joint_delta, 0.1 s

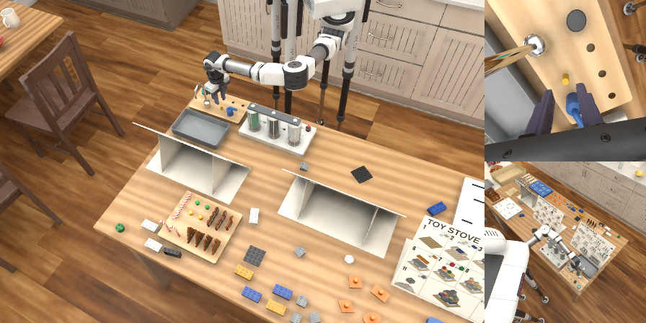R joints 39 102 98 98 79 80 9, 262 -524 932, 0 0 -100, -58 81 0, 31. Torso joints 661. Base. Camera 1521 -589 2249, -56 6 -82, 21 97 -8

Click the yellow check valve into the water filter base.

R502495506500506495498500
